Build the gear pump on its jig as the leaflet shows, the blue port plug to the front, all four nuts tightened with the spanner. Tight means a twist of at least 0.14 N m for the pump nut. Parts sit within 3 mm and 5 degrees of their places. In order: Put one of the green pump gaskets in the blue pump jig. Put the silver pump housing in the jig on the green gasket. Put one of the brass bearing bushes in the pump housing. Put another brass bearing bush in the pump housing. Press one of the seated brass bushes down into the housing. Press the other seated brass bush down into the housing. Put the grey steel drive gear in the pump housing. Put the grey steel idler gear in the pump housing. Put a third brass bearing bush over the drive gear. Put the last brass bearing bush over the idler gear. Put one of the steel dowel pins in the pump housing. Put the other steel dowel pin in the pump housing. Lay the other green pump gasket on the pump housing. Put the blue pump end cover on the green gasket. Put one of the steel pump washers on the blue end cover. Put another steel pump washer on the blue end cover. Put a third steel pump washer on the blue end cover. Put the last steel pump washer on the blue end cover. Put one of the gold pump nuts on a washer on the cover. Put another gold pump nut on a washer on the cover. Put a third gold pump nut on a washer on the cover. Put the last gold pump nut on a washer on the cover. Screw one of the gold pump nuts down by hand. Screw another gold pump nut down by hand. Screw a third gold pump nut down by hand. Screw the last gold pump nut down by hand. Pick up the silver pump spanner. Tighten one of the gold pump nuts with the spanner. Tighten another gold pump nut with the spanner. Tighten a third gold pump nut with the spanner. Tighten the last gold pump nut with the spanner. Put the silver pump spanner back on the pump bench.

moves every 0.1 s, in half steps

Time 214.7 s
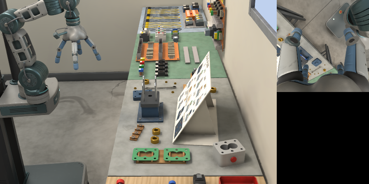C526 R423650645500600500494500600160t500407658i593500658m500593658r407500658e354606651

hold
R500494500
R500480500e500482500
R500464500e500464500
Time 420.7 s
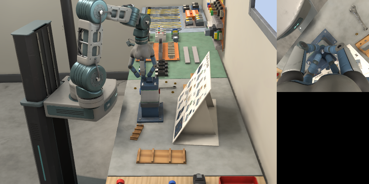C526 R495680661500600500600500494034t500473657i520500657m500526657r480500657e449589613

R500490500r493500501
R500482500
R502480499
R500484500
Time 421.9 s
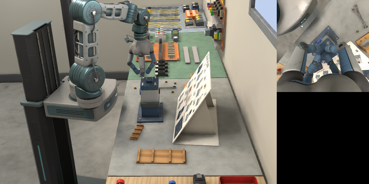C526 R494672652500600500600500498027t500477657i523500656m500523657r478500657e444588607

R486488402501486502500t500499501i502500501m500501501r499500501
R484508392498484501500t500499501i502500501r498500501
R485536398498482501500
R487562410498480501500
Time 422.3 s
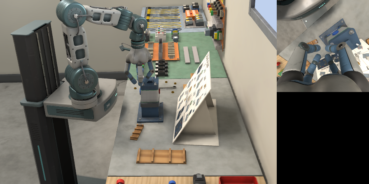C526 R491677630500600501599500511027t500477658i523500657m500523657r477500657e431587600

R492586430498480501500
R493600449499482498500
R494608466499482498500
R495606478498484501500e555510522
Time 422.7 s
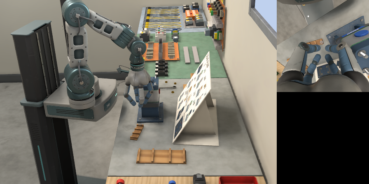C526 R490698620499600500597501524028t500477658i523500657m500523657r477500657e435587602

R499594487498486501500e559518525
R498578496499490498500
R500556500501494497500
R502536499499496498500e522514510
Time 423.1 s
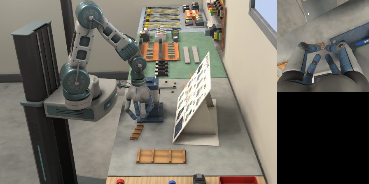C526 R489713619499600500595501531028t500477658i523500657m500523657r477500657e447591607

R500516500
R498504501
hold
hold
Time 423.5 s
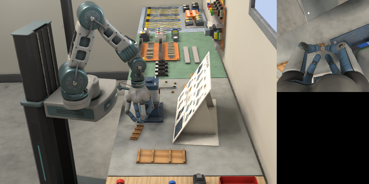C526 R489715619500600500595500531028t500477658i523500657m500523657r477500657e447592607

R500516500502498499500
R500530500
R500534500500498500500
R500526500500498500500
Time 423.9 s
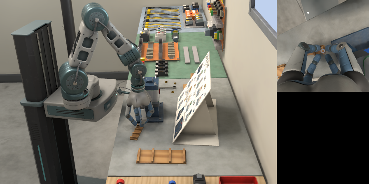C526 R489721619500600500595500533028t500477658i523500657m500523657r477500657e452594608

R498516501
hold
R500500500
hold
Rt500493500i492500501m500507500r508500501
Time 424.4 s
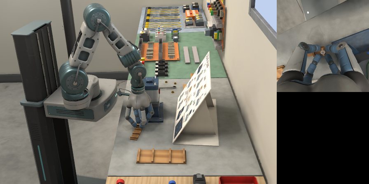C526 R489722619500600500594500533028t500477658i523500657m500523657r477500657e454595609

Ri483500492r517500492
Ri483500492m500506500r517500492
Ri484500491r517500491
Ri485500490r516500490
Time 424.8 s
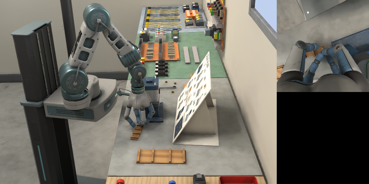C526 R489722619500600500594500533041t500470658i509500652m500530658r492500652e453595609

Ri485500490r515500490
hold
hold
hold
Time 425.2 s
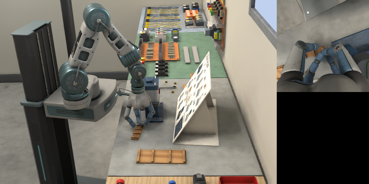C526 R489722619500600500594500533042t500470658i509500652m500530658r492500652e453595609

hold
R500482500
R501460502500502500500
R501432502500506500500
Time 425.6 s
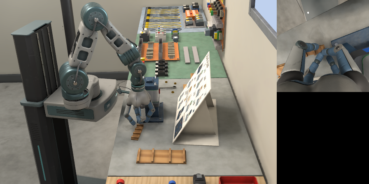C526 R489718619500600500595500532042t500470658i509500652m500530658r492500652e450593608

R502410506500508500500
R507394512500512500500
R511384519501516502500
R514384529499518503500
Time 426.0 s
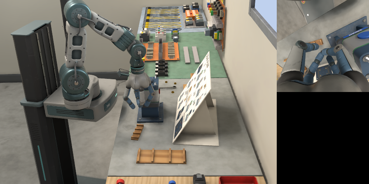C526 R491696621500600501597500524042t500470658i509500652m500530658r492500652e435588604

R521388539499518503500
R530396555501518502500e499500503
R536408569500518500500
R541428585500518500500
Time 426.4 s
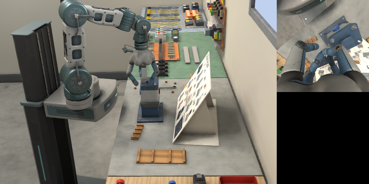C526 R496673632500600500599500511042t500470658i509500652m500530658r492500652e433588603

R550450596501518502500
R553480603501518502500
R550506602500516500500
R539532581500512500500
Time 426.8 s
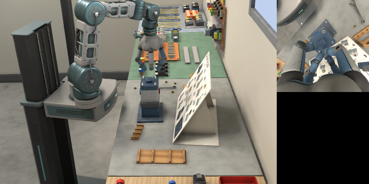C526 R506668653499600500600501498042t500470658i509500652m500530658r492500652e450589611

R527548554502508499500
R513548525
R504536509
R500520500
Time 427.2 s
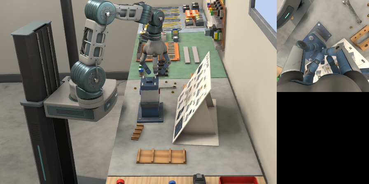C526 R510677660499600500600501494042t500470658i509500652m500530658r492500652e457591617

hold
R500500500
hold
hold
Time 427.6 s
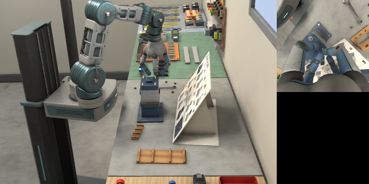C526 R510678660500600501600500494042t500470658i509500652m500530658r492500652e457591617

R500504500
R498510501
R498512501
R498510501
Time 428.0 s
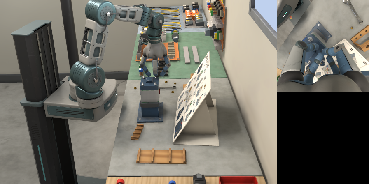C526 R510680660500600501600500494042t500470658i509500652m500530658r492500652e457592617

hold
R500500500
hold
hold
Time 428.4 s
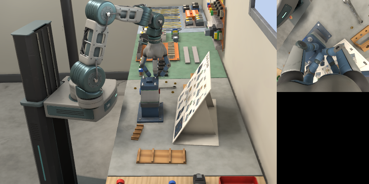C526 R510680660500600501600500494042t500470658i509500652m500530658r492500652e457592617

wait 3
R498494501
R498488501
R500490500
hold
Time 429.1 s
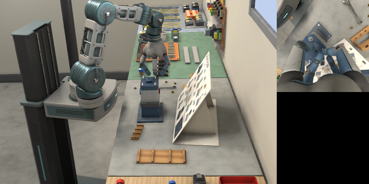C526 R510678661500600501600500494042t500470658i509500652m500530658r492500652e457591617

hold
hold
hold
R499504498
R499510498497500499500
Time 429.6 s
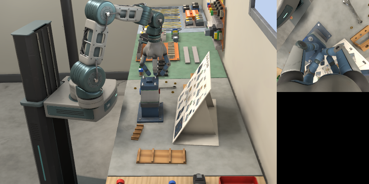C526 R510679660500600501600500494042t500470658i509500652m500530658r492500652e457591617

R502512499
R500510500
hold
hold
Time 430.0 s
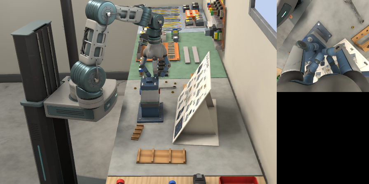C526 R510680660500600500600500494042t500470658i509500652m500530658r492500652e457592617

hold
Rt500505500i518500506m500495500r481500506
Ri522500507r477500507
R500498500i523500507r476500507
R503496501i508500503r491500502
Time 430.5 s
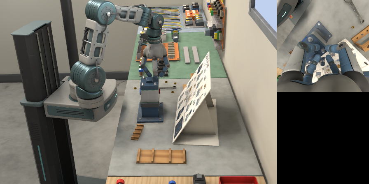C526 R510680660500600500600500494033t500474658i527500658m500526658r473500658e457592617

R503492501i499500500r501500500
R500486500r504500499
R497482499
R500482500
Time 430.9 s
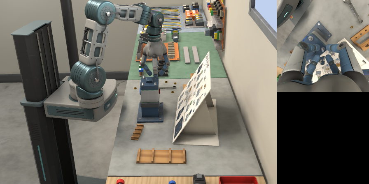C526 R510677660500600500600500494032t500474658i526500658m500526658r474500658e456591617

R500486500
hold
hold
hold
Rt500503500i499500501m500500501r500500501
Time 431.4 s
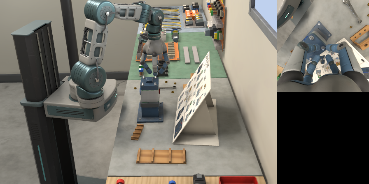C526 R510676660500600500600500494032t500474658i526500658m500526658r474500658e456591616

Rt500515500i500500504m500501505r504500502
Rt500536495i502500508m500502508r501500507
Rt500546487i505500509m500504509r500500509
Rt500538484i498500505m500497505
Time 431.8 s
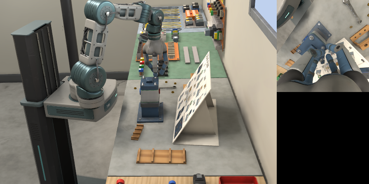C526 R510676660500600500600500494002t500507654i529500665m500529665r475500664e456591616

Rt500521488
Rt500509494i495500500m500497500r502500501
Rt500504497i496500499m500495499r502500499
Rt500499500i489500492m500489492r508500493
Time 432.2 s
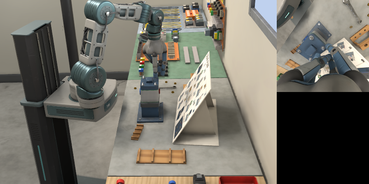C526 R510676660500600500600500494000t500521648i525500667m500532668r475500668e456591616

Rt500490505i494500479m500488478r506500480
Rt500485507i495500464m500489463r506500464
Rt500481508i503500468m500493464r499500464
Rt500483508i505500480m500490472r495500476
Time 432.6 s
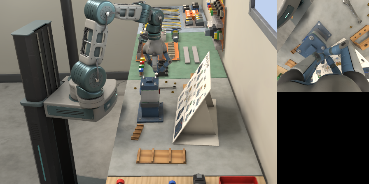C526 R510676660500600500600500494000t500509654i517500637m500524641r483500638e456591616

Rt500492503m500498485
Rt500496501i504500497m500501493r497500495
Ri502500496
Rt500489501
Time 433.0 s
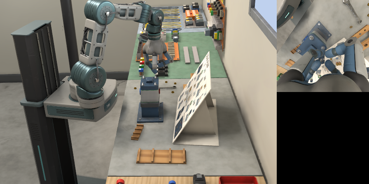C526 R510676660500600500600500494003t500499657i521500628m500521625r479500625e456591616

Rt500489500m500500499
Rt500482505m500499500
Rt500466510m500499500
Rt500466508
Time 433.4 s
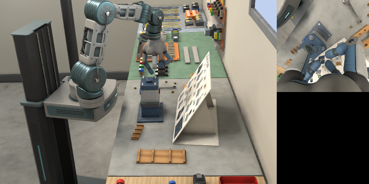C526 R510676660500600500600500494025t500477663i521500625m500521625r479500625e456591616

Rt500465504
Rt500464499
Rt500465496
Rt500465492
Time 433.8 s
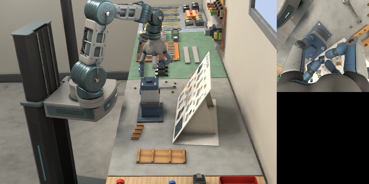C526 R510676660500600500600500494072t500429666i521500625m500521624r479500625e456591616

Rt500470490
Rt500475488
Rt500482490
Rt500484489
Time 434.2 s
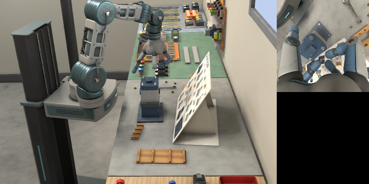C526 R510676660500600500600500494106t500395653i521500625m500521624r479500625e456591616

R499502507500498500500t500481486
R493504518500494500500t500483486
R483514538498488501500
R473530555499480503500
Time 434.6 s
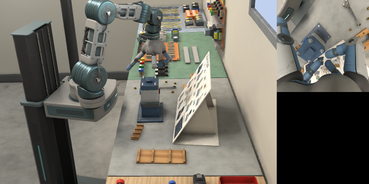C526 R508677664500600499600500499127t500375637i521500625m500521624r479500625e457591618

R469544570499472503500
R464554579499464503500
R461560582497460503500
R463562581497456503500
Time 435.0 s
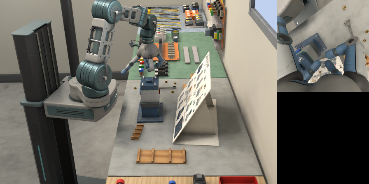C526 R501688680498600497597503524128t500374636i521500625m500521624r479500625e463594629

R465560580499456503500
R500500500500500500500
hold
hold
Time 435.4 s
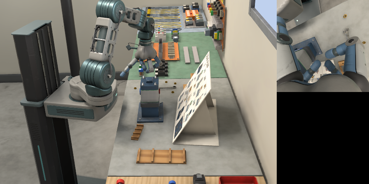C526 R499691685498600496595503532128t500374636i521500625m500521624r479500625e465595633

hold
hold
R500496496500500500500
R502484499500492500500
